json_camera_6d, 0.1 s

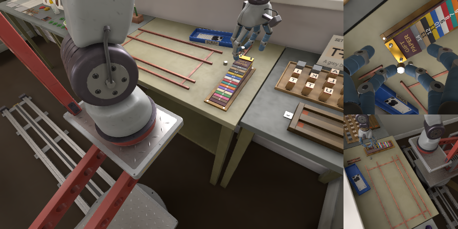R 261 -228 587, 12 60 79, -92 36 -14, 82, tips 18 -49 147, 18 50 147, -18 13 144, -18 -14 145. Base. Camera 1225, -11 -61 -78
{"arm": {"position": [0.261, -0.228, 0.587], "rotation": [0.370, 0.710, -0.599, -0.921, 0.363, -0.139], "gripper": 0.082, "thumb": [0.018, -0.049, 0.147], "index": [0.018, 0.050, 0.147], "middle": [-0.018, 0.013, 0.144], "ring": [-0.018, -0.014, 0.145]}, "base": [0.000, 0.000, 0.000]}

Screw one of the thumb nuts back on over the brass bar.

{"arm": {"position": [0.262, -0.225, 0.590], "rotation": [0.369, 0.711, -0.599, -0.922, 0.362, -0.138], "gripper": 0.083, "thumb": [0.018, -0.050, 0.147], "index": [0.018, 0.050, 0.147], "middle": [-0.018, 0.006, 0.142], "ring": [-0.018, -0.007, 0.142]}, "base": [0.000, 0.000, 0.000]}
